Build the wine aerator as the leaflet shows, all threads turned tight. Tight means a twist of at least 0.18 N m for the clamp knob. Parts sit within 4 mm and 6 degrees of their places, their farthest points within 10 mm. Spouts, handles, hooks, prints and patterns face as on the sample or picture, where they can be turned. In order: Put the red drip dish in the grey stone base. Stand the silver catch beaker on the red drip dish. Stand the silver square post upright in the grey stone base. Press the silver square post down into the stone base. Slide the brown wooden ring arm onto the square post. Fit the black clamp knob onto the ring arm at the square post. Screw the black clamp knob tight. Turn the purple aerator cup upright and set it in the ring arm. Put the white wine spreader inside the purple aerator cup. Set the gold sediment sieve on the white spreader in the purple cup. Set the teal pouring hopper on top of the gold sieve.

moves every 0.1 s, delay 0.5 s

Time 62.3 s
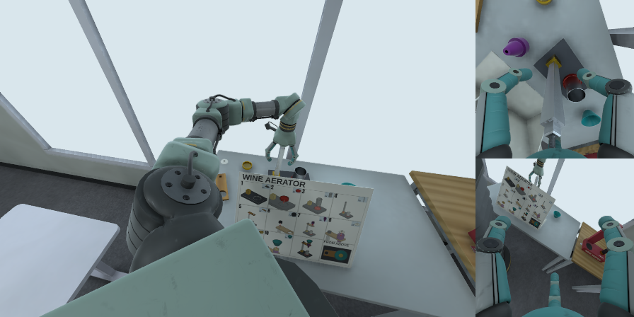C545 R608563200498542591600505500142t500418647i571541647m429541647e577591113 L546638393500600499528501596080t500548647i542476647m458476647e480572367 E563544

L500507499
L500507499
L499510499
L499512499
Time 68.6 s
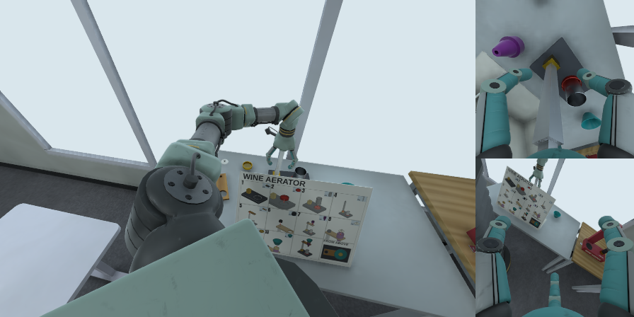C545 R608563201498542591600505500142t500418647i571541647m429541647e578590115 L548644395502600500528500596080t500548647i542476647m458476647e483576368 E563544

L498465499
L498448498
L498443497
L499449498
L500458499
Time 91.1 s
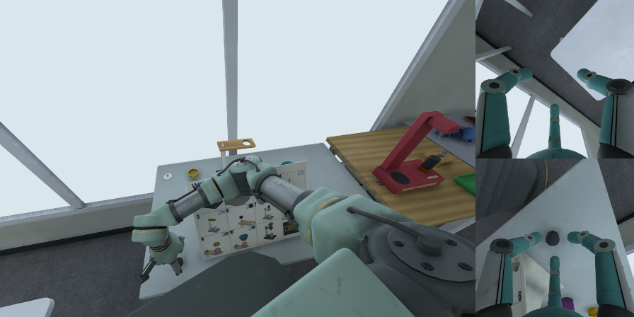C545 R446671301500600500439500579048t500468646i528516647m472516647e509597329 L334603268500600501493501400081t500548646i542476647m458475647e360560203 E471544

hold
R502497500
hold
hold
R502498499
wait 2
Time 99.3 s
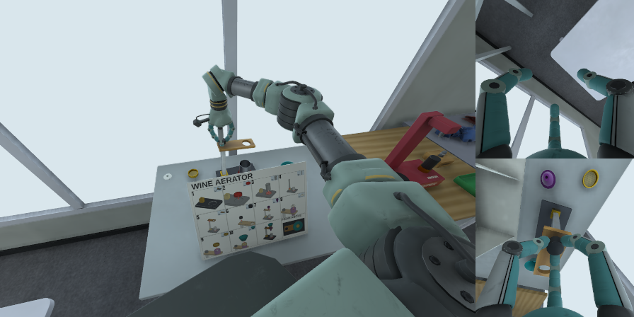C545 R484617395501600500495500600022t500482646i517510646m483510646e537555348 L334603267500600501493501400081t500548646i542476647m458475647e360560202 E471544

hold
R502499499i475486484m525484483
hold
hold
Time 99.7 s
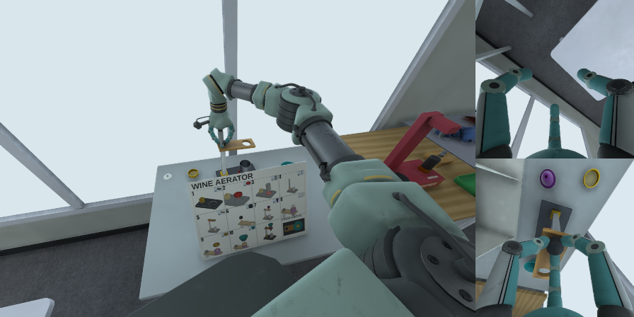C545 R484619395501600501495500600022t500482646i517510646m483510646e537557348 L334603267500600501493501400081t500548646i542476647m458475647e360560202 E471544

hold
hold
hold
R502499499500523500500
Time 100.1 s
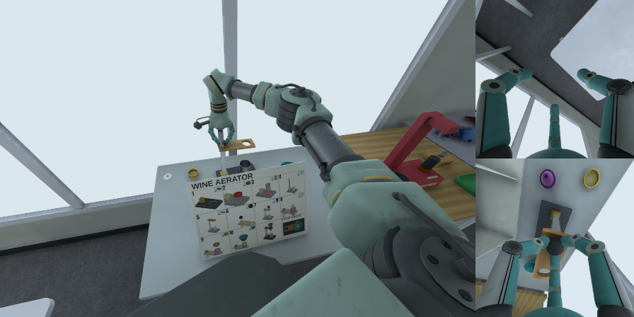C545 R484619395501600500495500600022t500482646i517510646m483510646e537557348 L334603267500600501493501400081t500548646i542476647m458475647e360560202 E471544

R501499499501546501500
R501499499501563501500
R501499498501566501500
R501499499501567500500
R501499499501567500500e493511498
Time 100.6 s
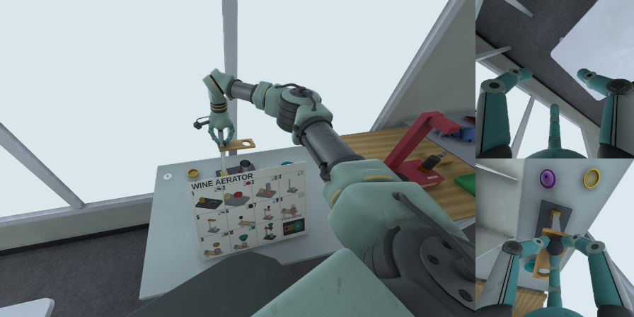C545 R484619395501600500501500600022t500482646i517510646m483510646e537557348 L334603267500600501493501400081t500548646i542476647m458475647e360560202 E471544

R501499499501567500500
R501499499501567501500
R501499499501566501500
R501499499501566501500
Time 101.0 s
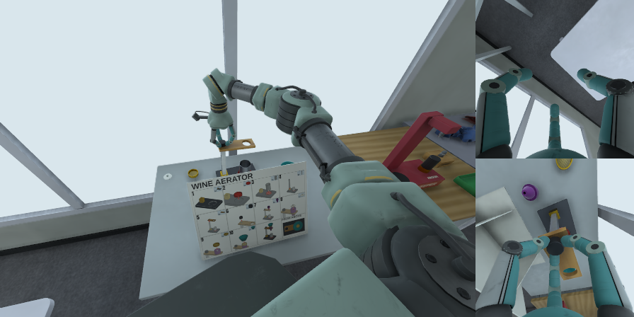C545 R484619395501600501572499569022t500482646i517510646m482510646e537558348 L334603267500600501493501400081t500548646i542476647m458475647e360560202 E471544

R501499499501567500500
R501499499501567500500
R502499500501567500500e493501499
R502499500501567501500
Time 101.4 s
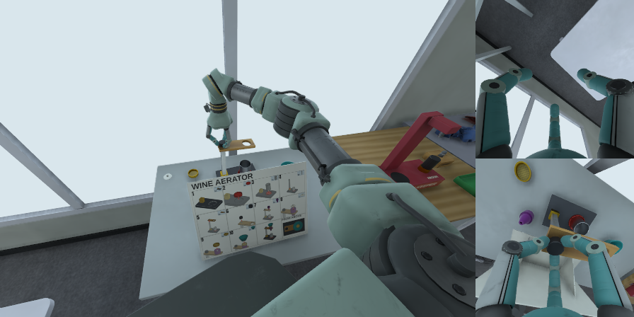C545 R484619395501600501600499494022t500482646i517510646m483510646e537562348 L334603267500600501493501400081t500548646i542476647m458475647e360560202 E471544

R502499500501567501500i476485484m526485483e495498500
R502499499501567501500
R502499499501566500500e494497500
R502500499501566500500
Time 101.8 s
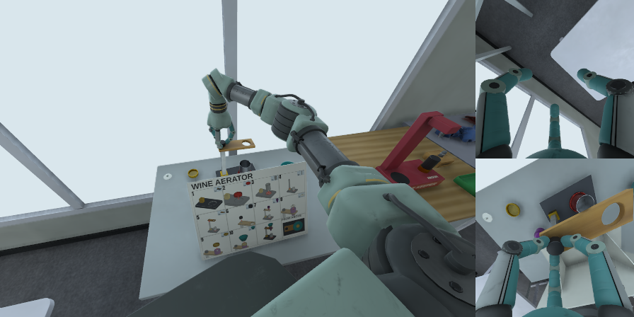C545 R483619395501600500563500422022t500482646i517510646m483510646e536564348 L334603267500600501493501400081t500548646i542476647m458475647e360560202 E471544

R503499499501567500500
R503499499501567501500e496501500
R503499499500567501500
R503499499500567501500e495499500
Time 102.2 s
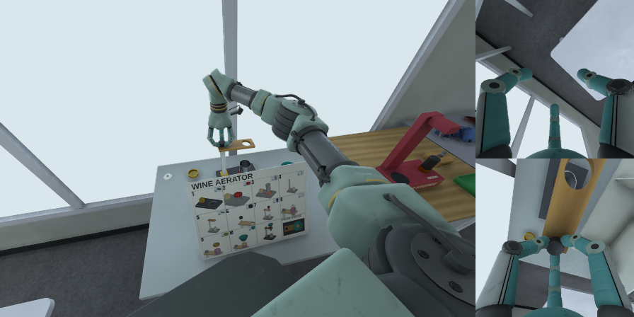C545 R483619395501600501486501401022t500482646i517509646m483510646e536564348 L334603267500600501493501400081t500548646i542476647m458475647e360560202 E471544

R502500499501567500500
R502499498501567500500e495499500
R502499498501567500500
R502499498501563501500
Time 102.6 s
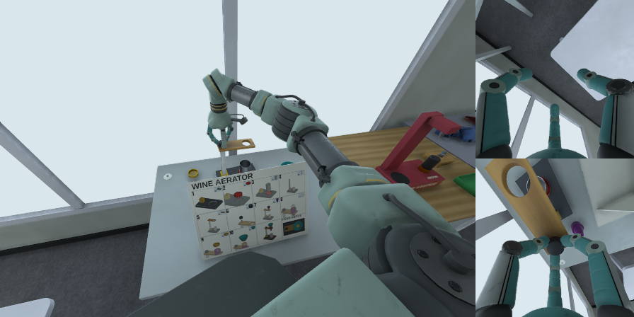C545 R484619395501600500412501452022t500482646i517509646m483510646e537564348 L334603267500600501493501400081t500548646i542476647m458475647e360560202 E471544

R502500499500544501500
hold
R502499499500506500500
hold
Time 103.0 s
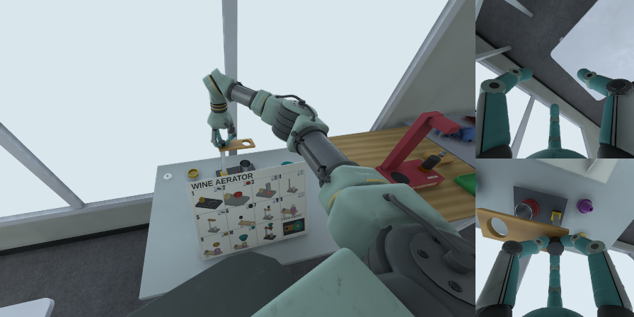C545 R484619395501600501403501522022t500482646i517509646m483510646e537564348 L334603267500600501493501400081t500548646i542476647m458475647e360560202 E471544

hold
R502499499500501500500t500514493i481489489m519488488
R502499499500503500500t500505498i493496497m507496497
R502500499500504500500t500499500i501500500m499500500
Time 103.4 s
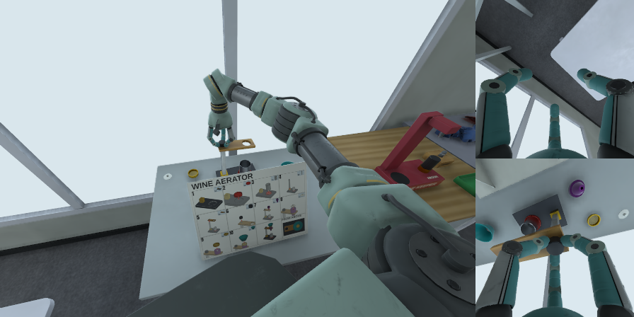C545 R484619395501600500418500558022t500482646i517509646m483510646e536565348 L334603267500600501493501400081t500548646i542476647m458475647e360560202 E471544

R501500499500500500500t500498500i502501500m498501500
R501499499500480500500t500497500i502502500m497501500
R501499499500457500500t500496500i503502500m497502500
R502498499499441500500t500491500i507504500m493504500
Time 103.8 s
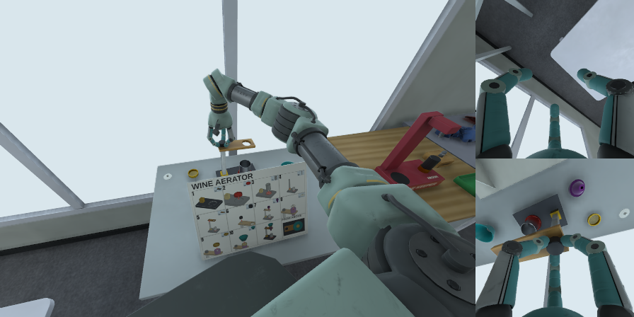C545 R484619395501600500419501559023t500481646i518509646m483510646e536565347 L334603267500600501493501400081t500548646i542476647m458475647e360560202 E471544

R502498499499435500500
R502497499499434500500i504503500
R502498499500434500500i502501500
R502498498500434500500
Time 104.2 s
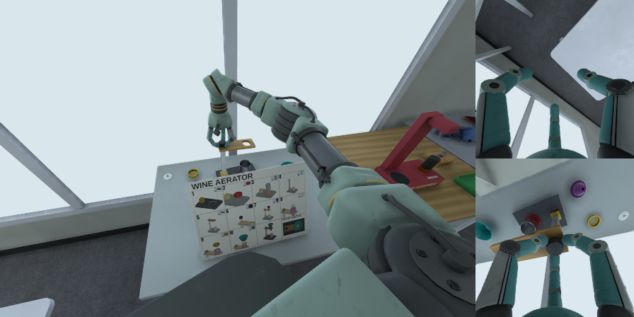C545 R484619395501600501409501541030t500478646i520511646m480512646e536564348 L334603267500600501493501400081t500548646i542476647m458475647e360560202 E471544

R501499499499434500500
R501499499499434500500
R501499499499434500500
R502498499500434500500
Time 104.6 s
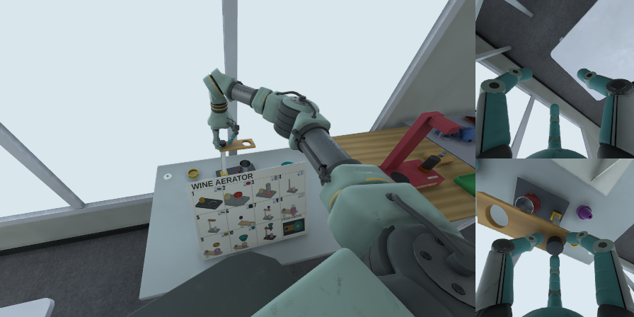C545 R484619395501600500407501463044t500470646i526515646m474515646e537561348 L334603267500600501493501400081t500548646i542476647m458475647e360560202 E471544

R502499499500434500500
R502498499500434500500
R502499499499434499500
R502499499499434499500
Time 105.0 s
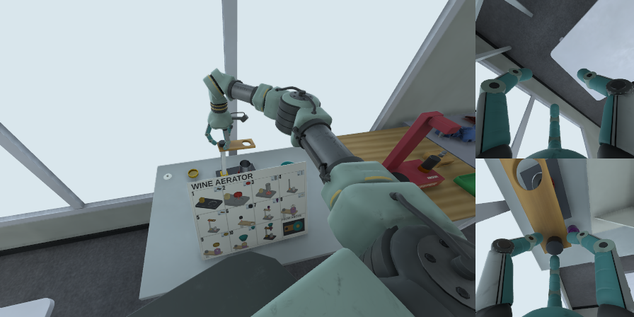C545 R484619395501600500464500407045t500470646i527515646m474515646e537558348 L334603267500600501493501400081t500548646i542476647m458475647e360560202 E471544

R501499499499434500500
R501499498499434500500
R502499498499434500500
R502498499500434500500
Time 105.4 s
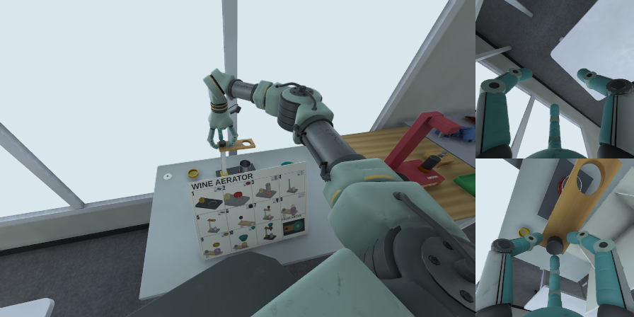C545 R484619395501600500543500410045t500470646i527515646m474515646e537555348 L334603267500600501493501400081t500548646i542476647m458475647e360560202 E471544

R502498499499434500500
R502499499499434500500
R502499499499434500500
R501499499499433500500
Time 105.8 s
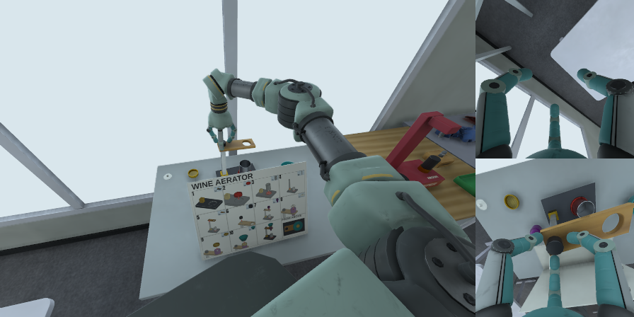C545 R484619395501600500595499470045t500470646i527515646m474515646e537553348 L334603267500600501493501400081t500548646i542476647m458475647e360560202 E471544

R502499499499433500500
R502499499499434500500
R502499499500438500500
R502498499500457500500
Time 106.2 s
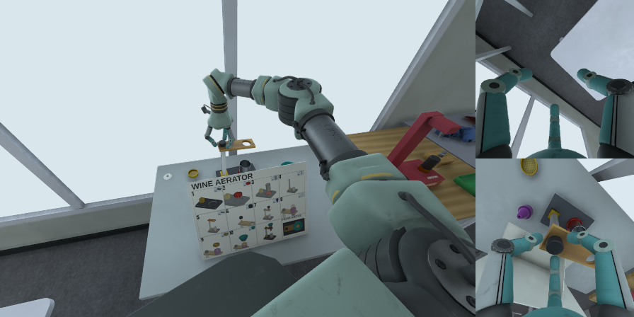C545 R484619395501600500587499549045t500470646i527515646m474515646e536551348 L334603267500600501493501400081t500548646i542476647m458475647e360560202 E471544

R502498498500478500500
hold
hold
hold
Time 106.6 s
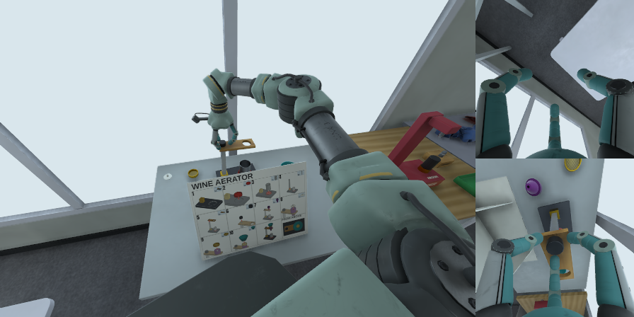C545 R484619395501600500524499597045t500470646i527515646m474515646e536549348 L334603267500600501493501400081t500548646i542476647m458475647e360560202 E471544

R501498500499499501500t500507500i493496500m507496500
R501498500499498501500t500503500i497498499m503498499
R501498500499499501500t500513496i483490493m517490493
R502499499500505501500t500504500i497498500m503498500
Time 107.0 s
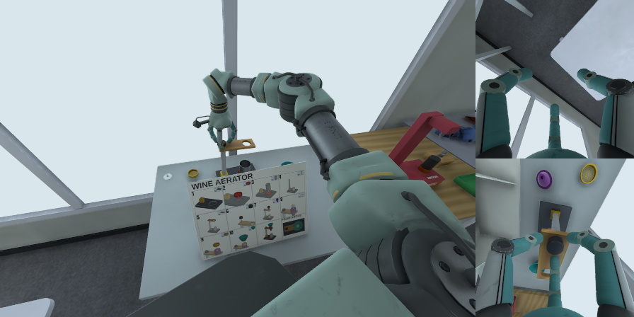C545 R484619395501600501505499600045t500470646i527515646m474515646e536549348 L334603267500600501493501400081t500548646i542476647m458475647e360560202 E471544

R502499499500525500500t500502501
R502499498500546500500t500505498i494497498m507496497
R501500499500561500500t500518491i477487486m523487486e495510500
R501499499500566500500t500528482i466481472m534480472
R501499499500567500500t500528482i466481472m534481472
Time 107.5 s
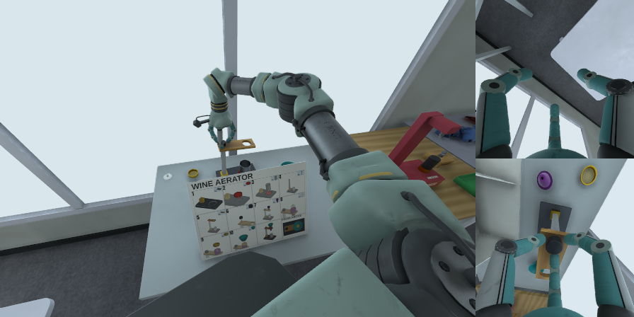C545 R484618395500600500504500600025t500478645i517510644m482510644e536549348 L334603267500600501493501400081t500548646i542476647m458475647e360560202 E471544

R501498499501567500500t500527483i468481473m533481473
R501498499501567500500i468481474
R501498498500566500500t500526484
R501498498500566500500
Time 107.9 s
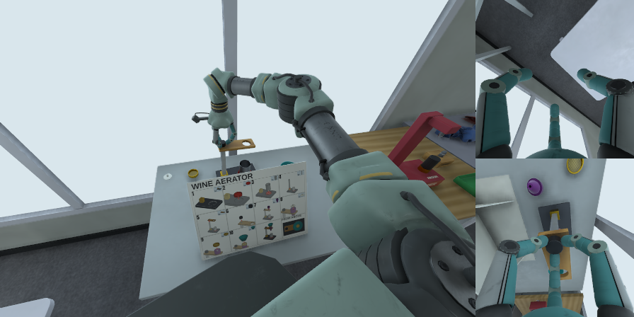C545 R484619395500600500556500583023t500480645i517509644m483509644e536551348 L334603267500600501493501400081t500548646i542476647m458475647e360560202 E471544

R501498498500567500500
R501498498500567500500
R501498499500567500500
R501498499500567500500
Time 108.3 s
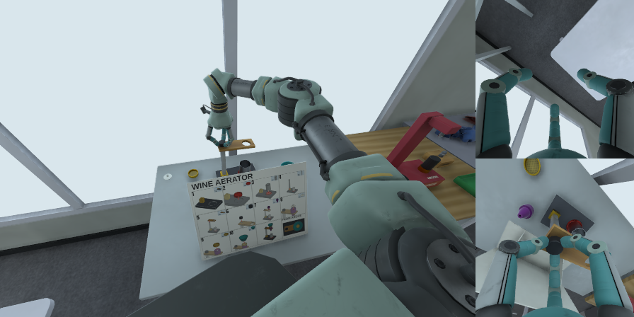C545 R484619395500600500599500515022t500481644i516510644m484509644e537552348 L334603267500600501493501400081t500548646i542476647m458475647e360560202 E471544

R501498499501567500500
R501498498501567500500
R502498498500567500500e494511500
R502498498500567500500
